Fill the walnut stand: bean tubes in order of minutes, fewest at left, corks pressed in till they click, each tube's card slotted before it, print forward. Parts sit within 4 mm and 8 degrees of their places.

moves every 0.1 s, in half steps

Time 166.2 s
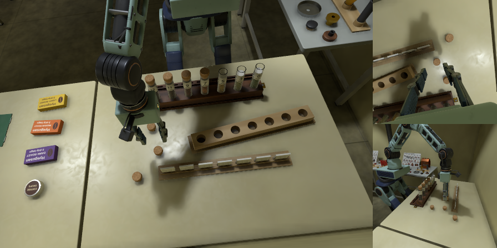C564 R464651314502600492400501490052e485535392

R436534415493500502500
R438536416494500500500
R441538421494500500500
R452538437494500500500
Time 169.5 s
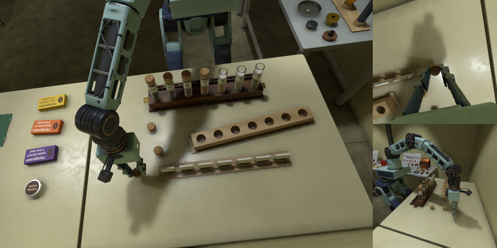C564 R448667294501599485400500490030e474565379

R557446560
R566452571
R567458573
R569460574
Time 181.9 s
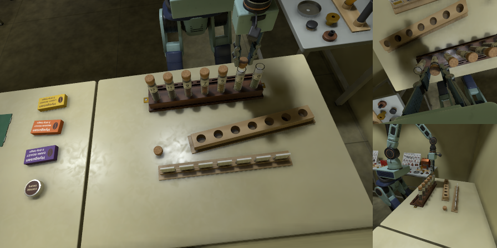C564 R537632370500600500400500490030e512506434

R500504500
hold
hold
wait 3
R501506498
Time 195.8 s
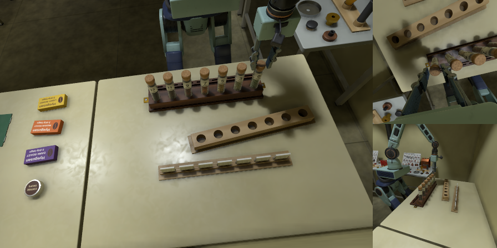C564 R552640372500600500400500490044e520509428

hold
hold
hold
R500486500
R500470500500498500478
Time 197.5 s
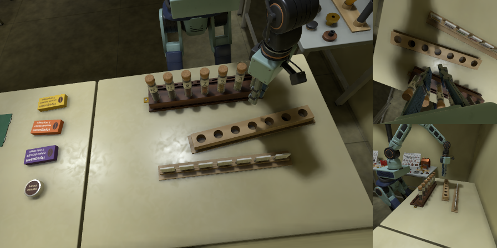C564 R544641339500600501433500425022e516520408

R484524438498462499500
R485524439500464500500
R485522441500464500500
R484524438498462499500
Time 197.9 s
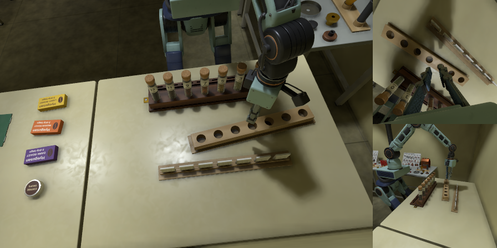C564 R540646326500600501457501410022e514529397

R485524439498462499500
R485524439498462499500
R484524438498462499500
R484524438498464499500
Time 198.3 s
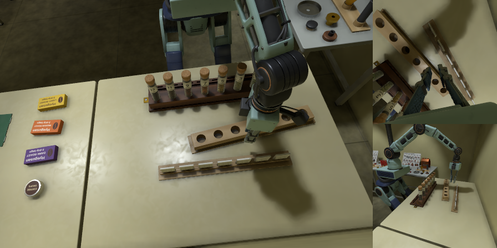C564 R537651312500600501485501401022e511540387

R485526441498464499500
R486530443498464499500
R489534455498472499500
R493536469498482499500
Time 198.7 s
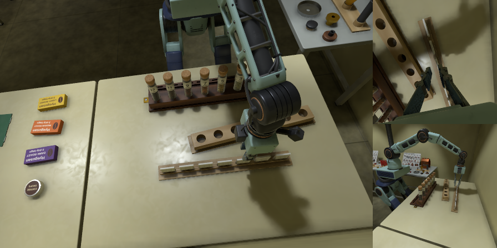C564 R534658301500600501508501400022e510554380

R497528482
R500514494
hold
hold
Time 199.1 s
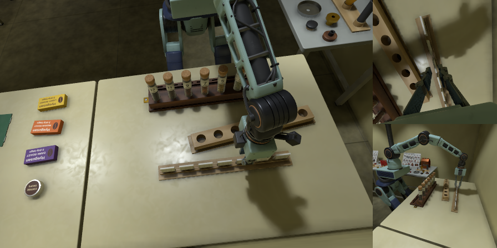C564 R534661300500600500510500401022e510558378

hold
hold
R502510501
R504522499500502500500
R504534499
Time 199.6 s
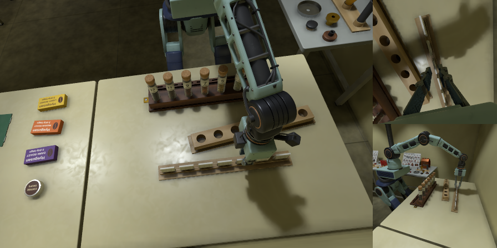C564 R534663300500600500509500400022e510559378

R503538499
R500530500
R500518500
R500508500
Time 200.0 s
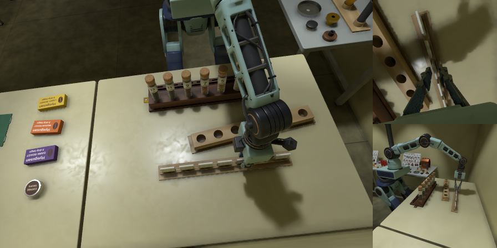C564 R534669300500600500509500400022e510562376

hold
hold
R500500500500500500477
hold
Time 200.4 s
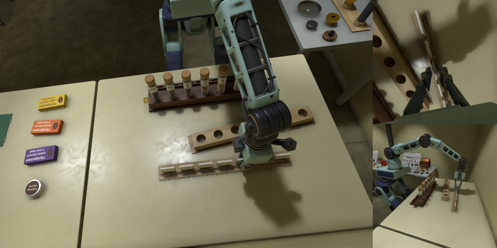C564 R534670300500600500509500400022e511562376

hold
hold
hold
hold
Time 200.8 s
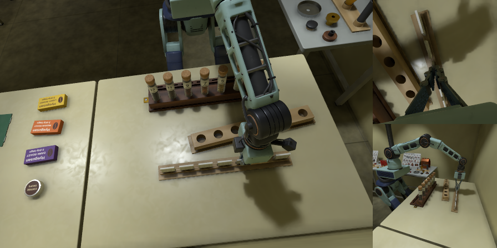C564 R534670300500600500509500400004e511563376

hold
hold
R500486500
R501468503
R502438507
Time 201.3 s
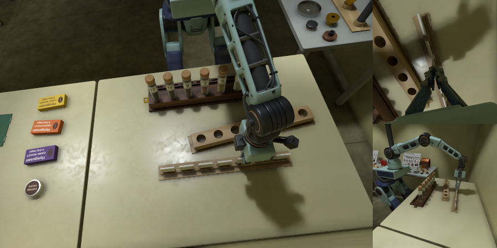C564 R534666300500600500509500400004e510560377

R503422518
R507420544
R511432573
R515446588
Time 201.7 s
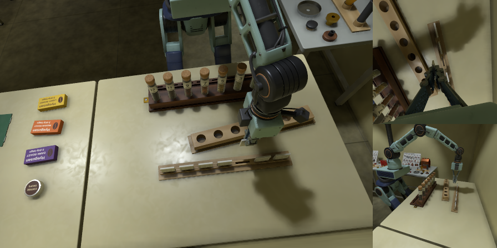C564 R536649311500600499509499400004e509543385

R517454595
R517456600
R519456600
R518456598
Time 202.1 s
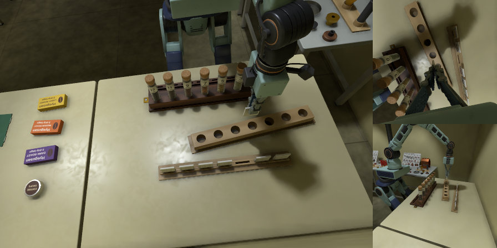C564 R540639333500600499509499400004e508525400

R518456598
R518456598
R520456598
R519460600
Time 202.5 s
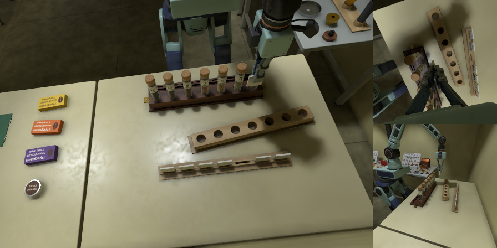C564 R544629354500600499509499400004e508512417

R521466603
R519480602
R519500602
R516536589
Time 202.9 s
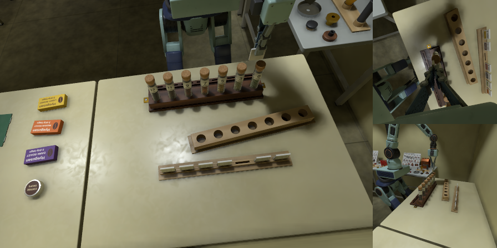C564 R548627376500600499509499400004e508505434

R515570572
R511592552
R506600535
R504598522500500500500
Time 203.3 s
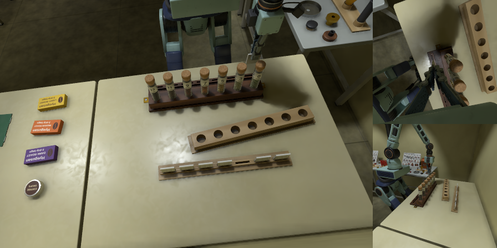C564 R550647387500600501509501400004e511507429

R502594513
R502578507
R501556503
R500530500
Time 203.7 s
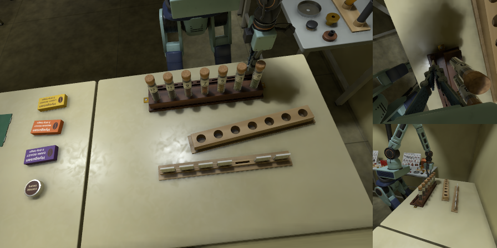C564 R551662388500600501509501400004e518515417

R498512499
R498504499
hold
hold
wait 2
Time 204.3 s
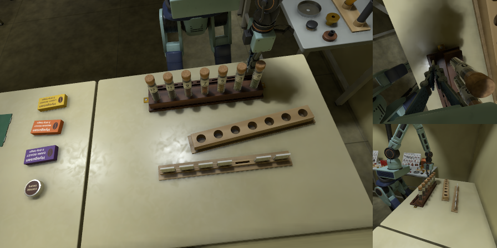C564 R551663388500600500509500400004e519515416

R502504501
R503508503
R503508503
R502506501
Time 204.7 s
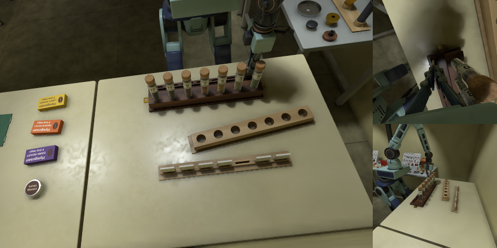C564 R551665389500600500509500400004e520516415

R500506500
R500508500
R500508500
R500506500
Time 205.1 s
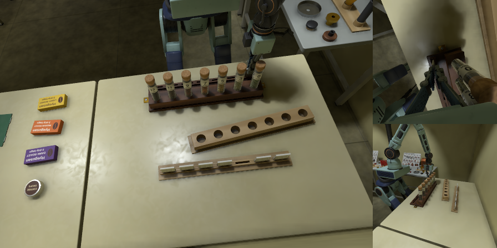C564 R551666389500600500509500400004e521517414

hold
hold
R500500500
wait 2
R500504500
R500510500
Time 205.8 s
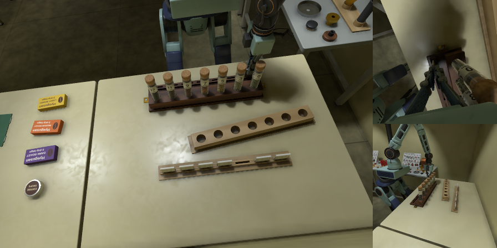C564 R551667389500600500509500400004e522517413

R500510500
R500506500500500500513
hold
hold
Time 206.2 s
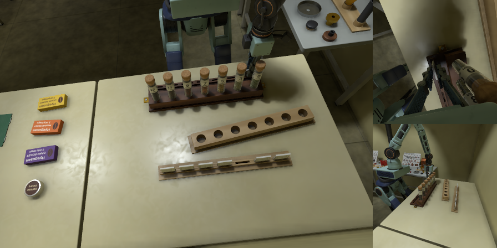C564 R551668389500600500509500400019e522518413

hold
hold
hold
R500486500
R500468500500498500504
